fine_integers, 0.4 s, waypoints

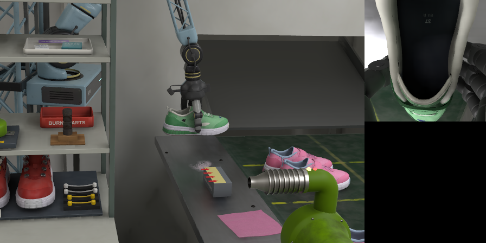R 548 158 98, 10 1 -99, -23 97 -1, 79, tips 0 -51 176, 30 47 178, 0 52 178, -30 56 178. Base. Camera 610 -2107 802, -5 95 -30, 100 6 4
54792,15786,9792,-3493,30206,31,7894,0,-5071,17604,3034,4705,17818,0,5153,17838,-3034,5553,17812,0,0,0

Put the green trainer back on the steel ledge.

54504,16828,4368,-3510,30190,118,6397,0,-2697,17210,3034,3020,17609,0,3812,17734,-3034,4472,17745,-48,0,4
